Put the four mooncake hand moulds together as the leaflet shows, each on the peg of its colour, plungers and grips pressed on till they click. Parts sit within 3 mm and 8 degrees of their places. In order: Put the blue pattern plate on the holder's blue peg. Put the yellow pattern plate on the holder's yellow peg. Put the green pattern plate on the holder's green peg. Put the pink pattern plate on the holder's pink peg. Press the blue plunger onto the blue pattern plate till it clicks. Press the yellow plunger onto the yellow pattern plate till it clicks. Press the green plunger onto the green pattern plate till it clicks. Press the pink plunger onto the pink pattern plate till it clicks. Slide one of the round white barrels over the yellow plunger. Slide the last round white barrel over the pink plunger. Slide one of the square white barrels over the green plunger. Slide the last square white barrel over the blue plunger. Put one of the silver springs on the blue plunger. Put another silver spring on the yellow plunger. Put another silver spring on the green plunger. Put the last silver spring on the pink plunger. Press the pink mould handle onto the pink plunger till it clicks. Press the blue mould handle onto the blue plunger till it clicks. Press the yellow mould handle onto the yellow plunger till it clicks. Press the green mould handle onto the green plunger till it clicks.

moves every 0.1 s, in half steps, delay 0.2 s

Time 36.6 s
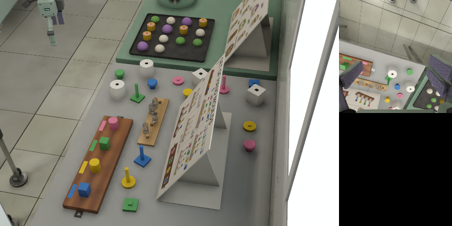C544 R396699558500600500492500600120e361674633

hold
R500494500
R500480500e500482500
R500466500e500464500
R500460500e499456502
R500468500e501466503
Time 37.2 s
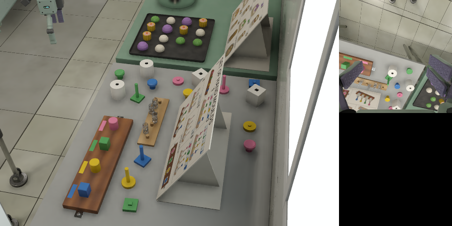C544 R396696558500600500492500600120e361673633

R500484500e502482501
hold
hold
hold
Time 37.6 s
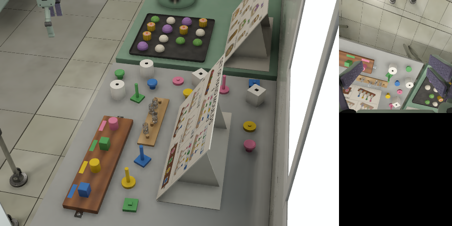C544 R396691558500600500492500600120e362666634

hold
hold
B504499498
B512498494
B522497490
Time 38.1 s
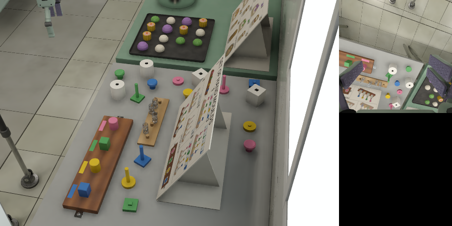C544 R396691558500600500492500600120e362666634

B533496486
B542494481
B549492477
B556490474
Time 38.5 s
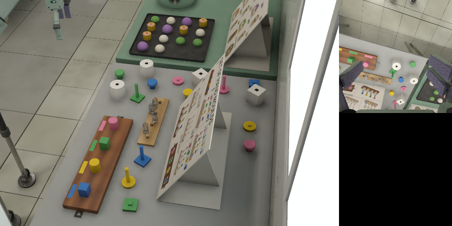C544 R406691553500600500495500600120e372666630

B561490472
B565490470
B567489469
B567489470
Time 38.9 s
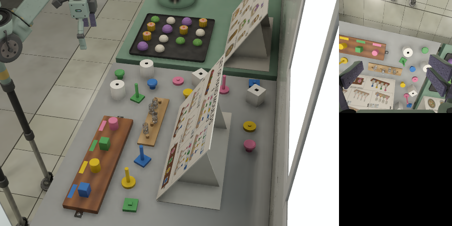C544 R430691538500600500503500600120e400666618

B565489470
B563490471
B560490472
B553491475
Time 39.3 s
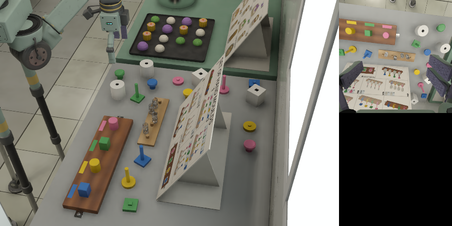C544 R455691519500600500513500599120e433666602

B546493479
B538494483
B529496486
B519497490
